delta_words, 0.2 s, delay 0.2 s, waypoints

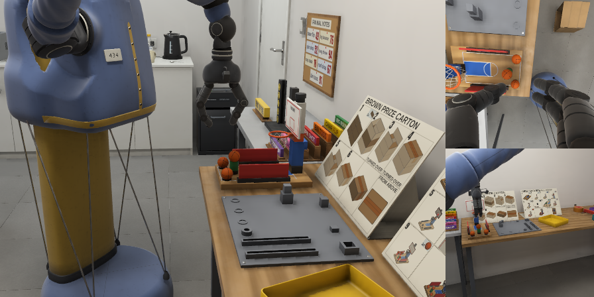R 0 344 1347, 0 100 0, -99 0 -12, 51, tips 0 -38 176, 15 36 178, -15 36 178. Base. Camera 534, 1 31 95, 100 -2 0

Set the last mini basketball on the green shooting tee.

done
